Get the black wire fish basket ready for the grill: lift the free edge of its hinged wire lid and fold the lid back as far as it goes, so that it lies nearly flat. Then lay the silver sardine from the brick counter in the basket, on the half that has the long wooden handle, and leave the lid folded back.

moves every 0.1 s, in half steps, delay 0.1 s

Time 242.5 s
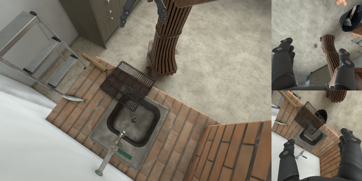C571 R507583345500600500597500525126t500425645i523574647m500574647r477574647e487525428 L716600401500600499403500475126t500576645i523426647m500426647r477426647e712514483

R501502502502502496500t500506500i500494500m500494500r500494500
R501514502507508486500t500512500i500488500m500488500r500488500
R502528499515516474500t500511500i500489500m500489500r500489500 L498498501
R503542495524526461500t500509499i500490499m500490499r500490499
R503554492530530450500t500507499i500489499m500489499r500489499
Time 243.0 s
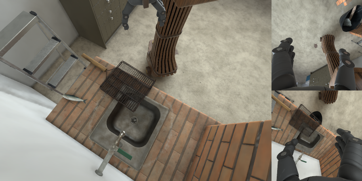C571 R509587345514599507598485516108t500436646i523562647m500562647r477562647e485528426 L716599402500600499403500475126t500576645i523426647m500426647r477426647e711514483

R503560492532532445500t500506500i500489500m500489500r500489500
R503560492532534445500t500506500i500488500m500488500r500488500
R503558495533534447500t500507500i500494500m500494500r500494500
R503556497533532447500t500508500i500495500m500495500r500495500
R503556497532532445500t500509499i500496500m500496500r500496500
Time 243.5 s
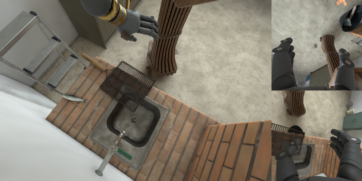C571 R511602343565573522576440475085t500444645i523547646m500547646r477547646e474548416 L716599401500600499403500475126t500576645i523426647m500426647r477426647e711514483

R500558497532532445500t500510499
R497558497532534448500t500503500i500496500m500496500r500496500
R496556498532534448500t500499500i500499500m500499500r500499500
R494554502532532445500t500503500
R491552505532532445500t500508500i500496500m500496500r500496500
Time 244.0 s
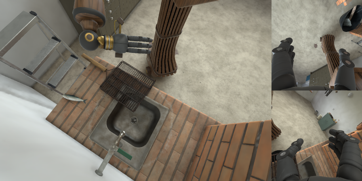C571 R511617342596525512527427437074t500451645i523543647m500543647r477543647e466572416 L716599401500600499403500475126t500576645i523426647m500426647r477426647e711514483

R488550508533534447500t500501500i500501500m500501500r500501500
R489548509532532451500t500501500i500501500m500501500r500501500e485560526
R489542509528528457500e488556535
R492536509525526462500e487572546
R494534511524526461500e490564546
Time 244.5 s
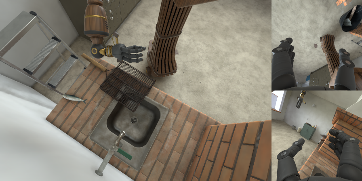C571 R508629344596480483475449418070t500455645i523543647m500543647r477543647e461590422 L716599401500600499403500475126t500576645i523426647m500426647r477426647e711514483

R493538517527528455500e494544539
R490544519532532451500
R490544519535534449500
R488542523535534449500
R487542525535534449500
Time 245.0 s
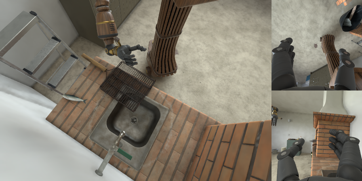C571 R505639347570451448437493422070t500455645i523543647m500543647r477543647e460605436 L716599401500600499403500475126t500576645i523426647m500426647r477426647e711514483

R484542524535534449500
R483542526535532449500
R482542529535532449500
R482544529535532449500
R482546531535532449500
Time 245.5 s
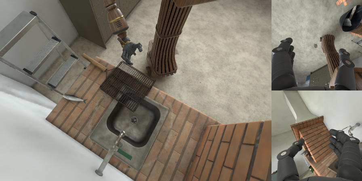C571 R499651354522451416428549452070t500455645i523543647m500543647r477543647e460615452 L716599401500600499403500475126t500576645i523426647m500426647r477426647e711514483

R481548533535532449500
R482552534535532449500
R483556536535532449500
R485560537533532447500
R485564540535532446500
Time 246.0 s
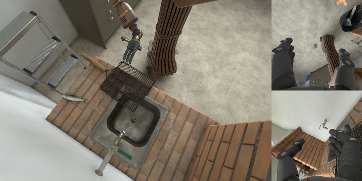C571 R493666363476481405455589494070t500455645i523543647m500543647r477543647e464622468 L716599401500600499403500475126t500576645i523426647m500426647r477426647e711514483

R486568544536532447500
R488576550536532447500
R489584555536532447500
R490588559536532447500
R493580556534528454500
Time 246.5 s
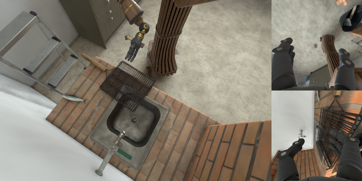C571 R489688377452531418507595531070t500455645i523543647m500543647r477543647e467623475 L716599401500600499403500475126t500576645i523426647m500426647r477426647e711514483

R497556542523520469500
R498530525514512483500
R499512511
hold
R500500500
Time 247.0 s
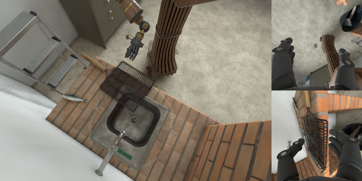C571 R489699385450553431531585543070t500455645i523543647m500543647r477543647e465620473 L716599401500600499403500475126t500576645i523426647m500426647r477426647e711514483

hold
hold
R489506478502500499500
R480514459
R479516460
R482514473
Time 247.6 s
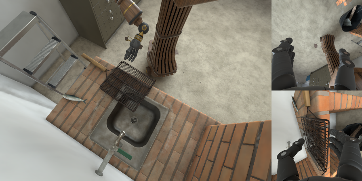C571 R487701381451553431531585543070t500455645i523543647m500543647r477543647e464621469 L716599402500600499403500475126t500576645i523426647m500426647r477426647e711514483

R488510484
R493510492
R496510495
R497508497497500503500
R501500502486500512500
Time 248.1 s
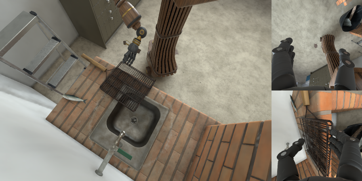C571 R484704376451553431531585543070t500455645i523543647m500543646r477543646e466624469 L716599402500600499403500475126t500576645i523426647m500426647r477426647e711514483

R504492505476500521500
R508486509468500528500
R511482512465498533500
R512478511463498537500
R514478509463496540500
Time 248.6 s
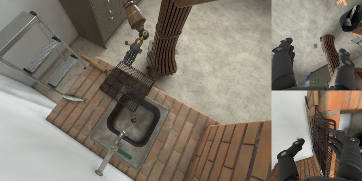C571 R485701378443527422513596524071t500455645i523544647m500544647r477544647e483642487 L716599401500600499403500475126t500576645i523426647m500426647r477426647e711514483

R514478509465496542500i500499500m500499500
R514478507466494540500r500499500
R514478504469492540500
R511478504472492538500
R511480504477492531500
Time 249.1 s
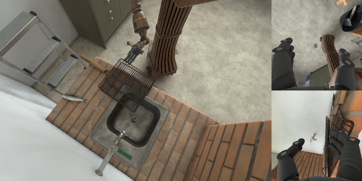C571 R489695380445480419476597492071t500455645i523544647m500544647r477543647e500654492 L716599401500600499403500475126t500576645i523426647m500426647r477426647e711514483

R507488502486496517500i500498500
hold
R500498500
hold
hold
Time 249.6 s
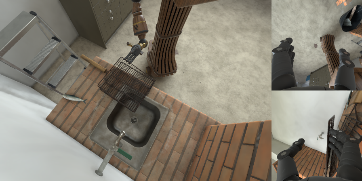C571 R490692380452463420463591481071t500455645i523543647m500544647r477543647e503657490 L716599401500600499403500475126t500576645i523426647m500426647r477426647e711514483

hold
R499498498
hold
R498498501
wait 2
R502494499501500502500
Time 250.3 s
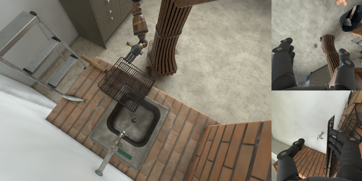C571 R490692380452464420463591481071t500455645i523543646m500543647r477543647e502657490 L716599401500600499403500475126t500576645i523426647m500426647r477426647e711514483

R510470494501504510500
R522444486500506518500
R533426480498508523500
R537420476500510524500
R543422473500510524500i500501500
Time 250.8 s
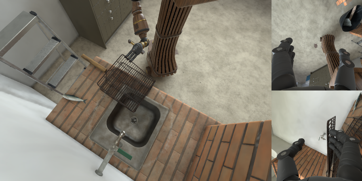C571 R494681378453459422452586483071t500455645i523542647m500543647r477544646e501656490 L716599401500600499403500475126t500576645i523426647m500426647r477426647e711514483

R547426469498508525500
R552432465500506527500
R555436463501506526500i500499500r500499500
R557442459501504526500t500504500i500497500m500498500r500498500
R560448456501504526500t500510499i500495500m500495500r500495500
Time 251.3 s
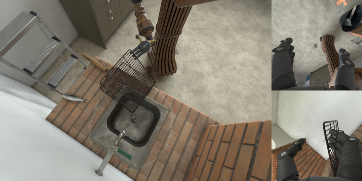C571 R508662369458449425432573488070t500455645i523543647m500543647r477544646e504660487 L716599401500600499403500475126t500576645i523426647m500426647r477426647e711514483

R561456452502504527500t500506500i500497500m500497500r500497500
R562468446504502526500t500505500i500497500m500496500r500495500
R560482435507502526500t500504500i500496500m500496500r500494500
R553494424508502525500t500504500i500496500m500496500
R544506419510502523500t500504500i500496500m500496500r500495500
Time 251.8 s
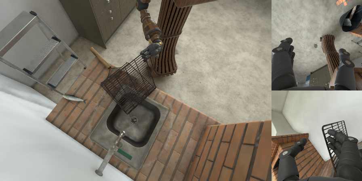C571 R524651354468442425416554494058t500463645i523538647m500538647r477540647e516669478 L716599401500600499403500475126t500576645i523426647m500426647r477426647e711514483

R535516419508502522500t500504500i500496500m500496500r500495500
R526522427509504519500
R521524439510504518500
R522524452510504518500t500498500i500500499
R525524459509504519500t500498500i500501500
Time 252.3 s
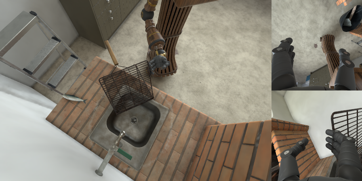C571 R534656334477443421407537501049t500467645i523533647m500533647r477534647e525675461 L716599401500600499403500475126t500576645i523426647m500426647r477426647e711514483

R531524465510504521500i500501500
R532522470511504519500
R536522471511504519500
R540520470510504521500
R546524471511506525500
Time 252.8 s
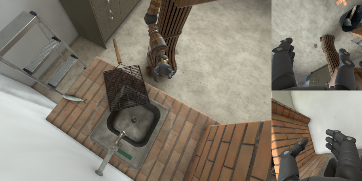C571 R542662324483446417402519507050t500465645i523533646m500533647r477534647e532677454 L716599401500600499403500475126t500576645i523426647m500426647r477426647e711514483

R549526468512506526500
R552532468514504528500
R550538469513504531500
R549544471515504532500
R546548473516504531500t500497500i500503500m500503500r500502500
